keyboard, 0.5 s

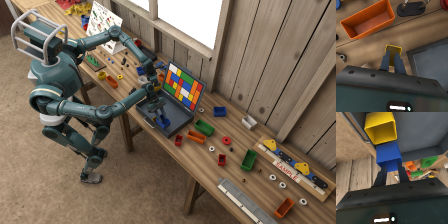R -22 1173 921, 42 78 -46, 74 0 68, 29. L -66 1231 1274, 29 96 5, 18 0 -98, 13. Base. Camera 1274, 1 77 64, 100 -1 0

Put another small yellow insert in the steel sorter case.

R> f8 z3 L> z3
